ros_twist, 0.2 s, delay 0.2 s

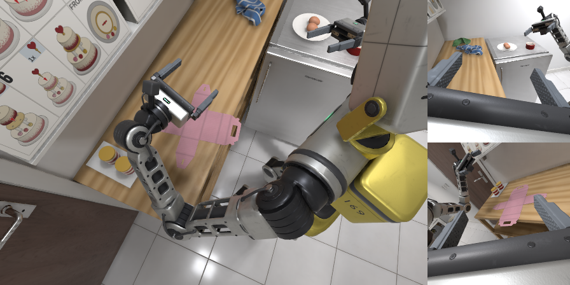R 288 -268 276, 45 89 -9, 82 -46 -35, 106. L 402 151 336, 18 -98 -10, -96 -15 -24, 110. Base. Camera 120 349 752, 28 -26 -93, -68 -73 0

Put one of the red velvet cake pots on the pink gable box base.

right_twist: {linear: {x: 0.031, y: 0.139, z: -0.100}, angular: {x: -0.26, y: -0.25, z: 0.63}}
right_gripper: {position: 0.088}
left_twist: {linear: {x: 0.027, y: 0.157, z: -0.126}, angular: {x: 0.15, y: 0.26, z: 0.63}}
left_gripper: {position: 0.103}
cmd_vel: {linear: {x: 0.000, y: 0.000}, angular: {z: 0.00}}
